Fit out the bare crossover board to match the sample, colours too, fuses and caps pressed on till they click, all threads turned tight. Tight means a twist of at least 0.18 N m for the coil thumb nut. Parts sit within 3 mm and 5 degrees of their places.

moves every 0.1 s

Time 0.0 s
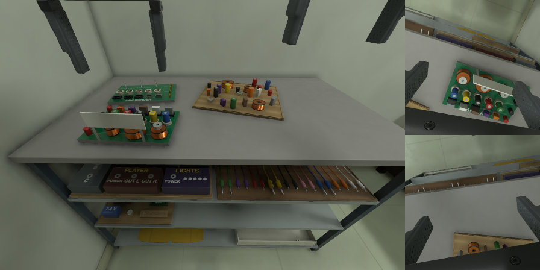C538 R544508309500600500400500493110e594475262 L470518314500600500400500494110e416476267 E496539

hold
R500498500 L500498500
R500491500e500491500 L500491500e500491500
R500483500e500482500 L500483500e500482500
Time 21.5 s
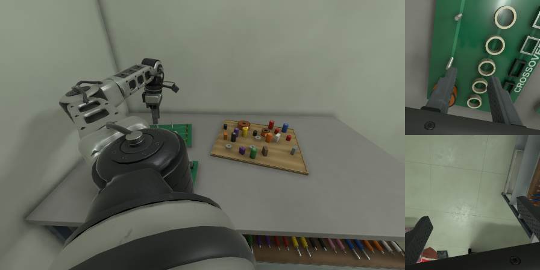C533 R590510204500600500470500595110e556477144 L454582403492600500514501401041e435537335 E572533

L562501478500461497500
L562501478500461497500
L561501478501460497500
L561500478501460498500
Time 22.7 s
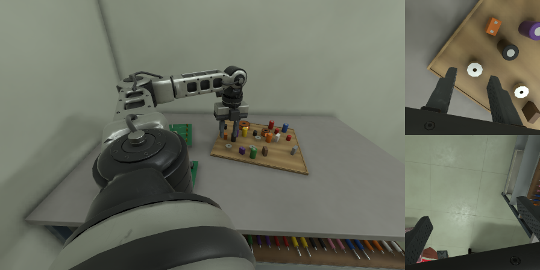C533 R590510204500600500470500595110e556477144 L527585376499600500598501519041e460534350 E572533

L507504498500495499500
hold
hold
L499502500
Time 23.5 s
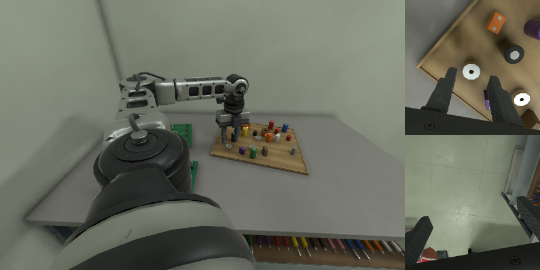C533 R590510204500600500470500595110e556477144 L528591375500600500597500524041e460534350 E572533

L499519500
L499512500
L500506500
hold
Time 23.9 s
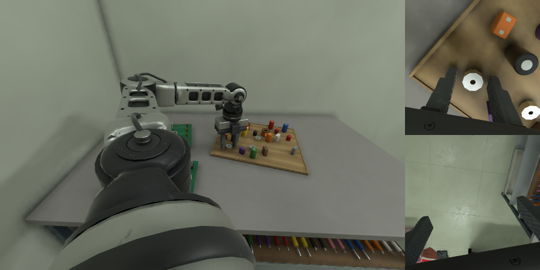C533 R590510204500600500470500595110e556477144 L528597375500600500597500524041e460534350 E572533

hold
hold
L500500500500500500460
hold
hold
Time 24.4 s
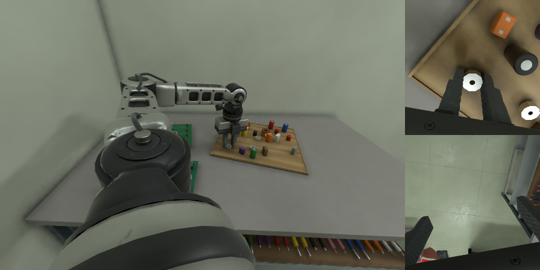C533 R590510204500600500470500595110e556477144 L528597375500600500597500524023e460534350 E572533

hold
L500495500
L500487500
L500477500
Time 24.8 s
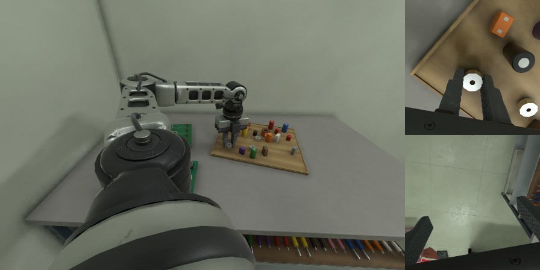C533 R590510204500600500470500595110e556477144 L528595375500600500597500524023e460534350 E572533

L499467500
L494468502500496500500e497503499
Re499502501 L485478505500490500500e492505497
L471489511500481500500e482504491
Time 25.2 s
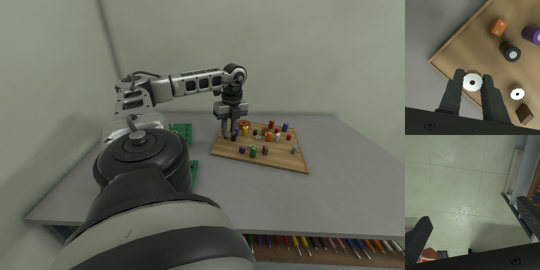C533 R590509204500600500470500595110e556477144 L525582376500600500595499531023e457534349 E572533

L455496517500471500500e473504486
L444500521500464500500e467505482
L440501522500461500500e468506480
L439500522500461501500e474505482
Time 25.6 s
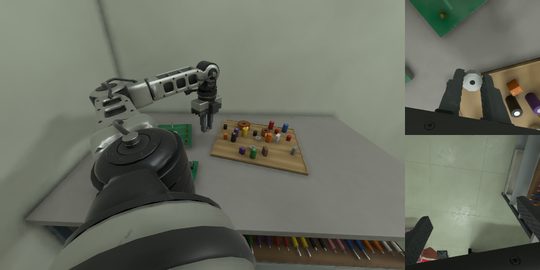C533 R590510204500600500470500595110e556477144 L502582384501600500568499573023e444537342 E572533

L439500522500461501500e478505483
L439500522500460500500
L439500523500460500500
L439500523500461500500
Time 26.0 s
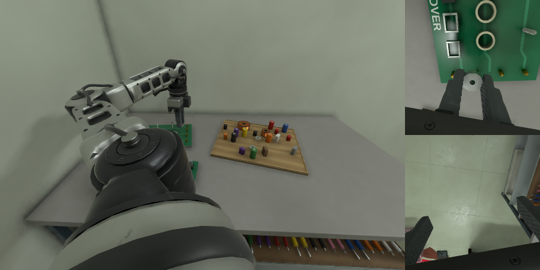C533 R590510204500600500470500595110e556477143 L476582395500600500514500599023e436539335 E572533

L440500523500461501500e494501493
L440500523501460501500e499502499
L440500523501460500500
L442501522500463500500
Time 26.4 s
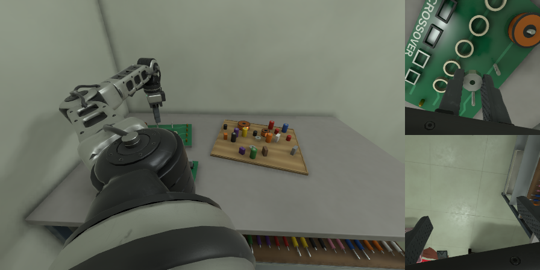C533 R590510204500600500470500595110e556477143 L449582405501600500455500589023e435538335 E572533

L446503521500466501500
L459505516501473501500
L476506510501484501500
L490504505501493501500
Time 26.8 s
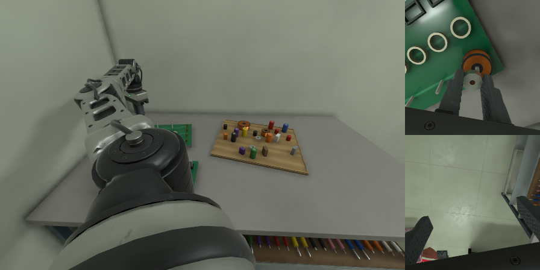C533 R590510204500600500470500595110e556477143 L431584411501600500424501564023e441536340 E572533

hold
L499500501500500501500
hold
hold
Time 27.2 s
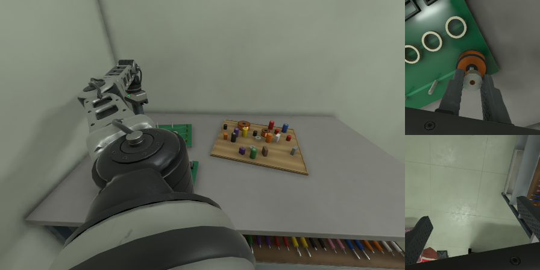C533 R590510204500600500470500595110e556477144 L430584412500600500422500563023e442535341 E572533

L501500500
L501502500
L501506500
L500509500
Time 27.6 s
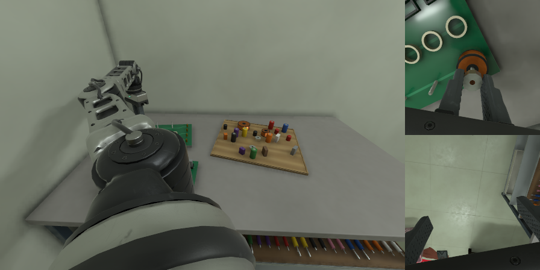C533 R590510204500600500470500595110e556477144 L430585412500600500423500563023e442536341 E572533

L500511499
L500510500
L501507500
L501503500
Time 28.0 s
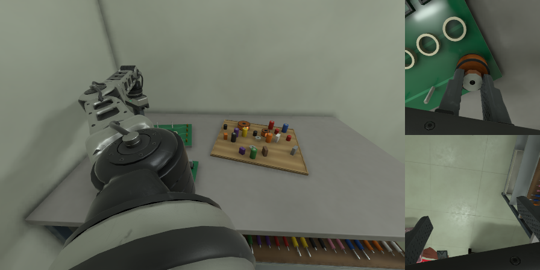C533 R590510204500600500470500595110e556477144 L430589412499600500422500563023e441537340 E572533

hold
hold
L501501500500525499500
L501501500500549499500e500502501
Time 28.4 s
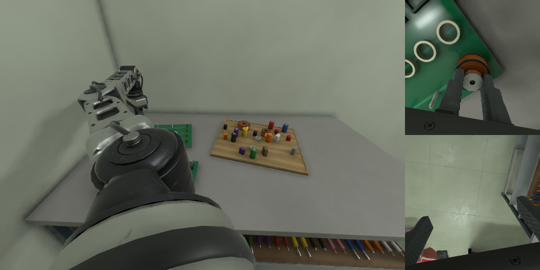C533 R590510204500600500470500595110e556477144 L430589412500600501440500580023e441537340 E572533

L501501500500557500500
L501501500499558500500
L501501500499559500500
L501501500500559500500
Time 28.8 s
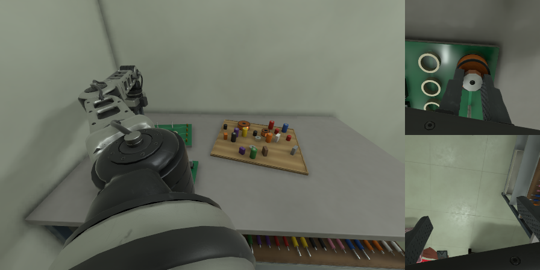C533 R590510204500600500470500595110e556477144 L430589412500600500522500597023e441537340 E572533

L501501500500559500500e500502501
L501501500500559500500
L501501500500559500500
L501500500500559500500
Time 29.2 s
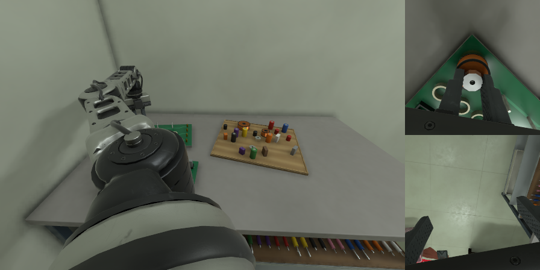C533 R590510204500600500470500595110e556477144 L430589412500600501589499545023e441537340 E572533

L501500500500558500500
L501500500500558501500e500501502
L501500500500558501500
L501500500500558500500
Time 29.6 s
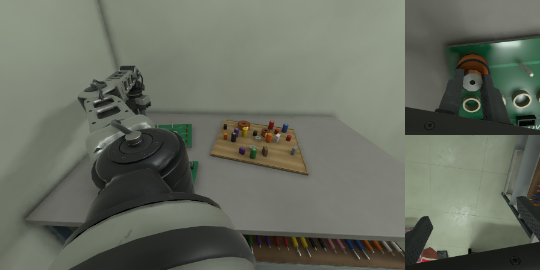C533 R590510204500600500470500595110e556477143 L430589412500600501592500461023e441536340 E572533

L501500500500558500500
L501500500500558500500
L501500500500558500500e501502502
L501500500500558500500
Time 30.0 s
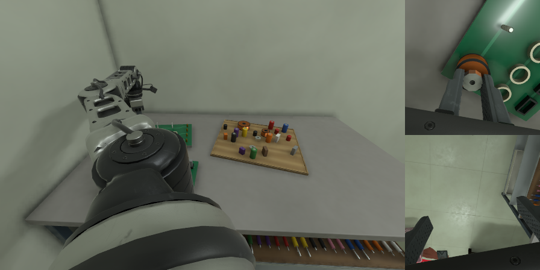C533 R590510204500600500470500595110e556477144 L430589412500600500539500408023e441536340 E572533

L501500500500558500500
L501500500500558501500
L501499500500558501500
L501499500500558500500e500502499
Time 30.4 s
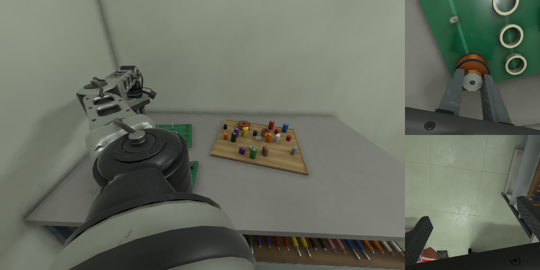C533 R590510204500600500470500595110e556477143 L430589412500600500445500416023e441535340 E572533

L501499500500558500500
L501499500500554500511
L501499500500534500500
L501499500500513500500
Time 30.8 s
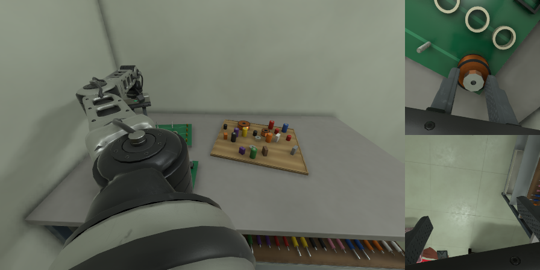C533 R590510204500600500470500595110e556477144 L431589412500600500406500465034e441535340 E572533

hold
L499500500500496500500
L499500500500475500500
L500500500500453500500
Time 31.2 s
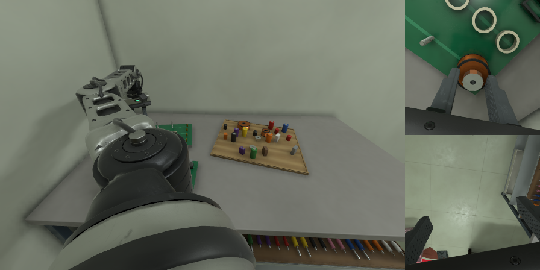C533 R590510204500600500470500595110e556477144 L430589412500600500418500443034e441535340 E572533

Re500500500 L500500500500443500500e502503502
L500500501500442500500
L500500501500442500500
L499500499500441500500
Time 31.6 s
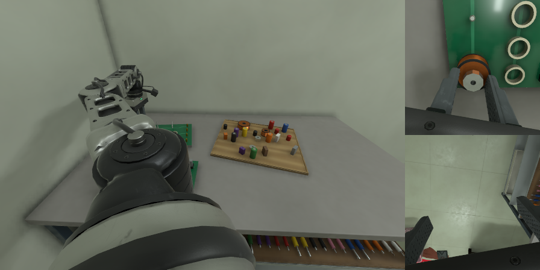C533 R590510204500600500470500595110e556477144 L431589412500600500491500400034e442535341 E572533

L500500499500441500500
L500500500500442500500e501503499
L500500501500442500500
L500501500501441500500
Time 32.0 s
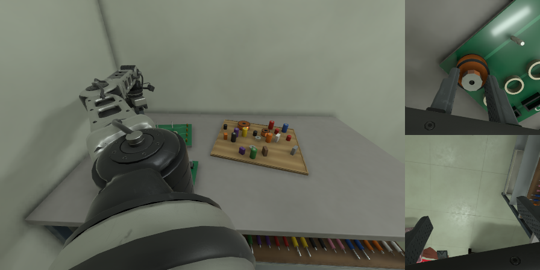C533 R590510204500600500470500595110e556477144 L430589412500600500571500430034e442536341 E572533

L500501500501441500500
L499500500500442500500
L500500500500442500500e501503500
L500500500500442500500
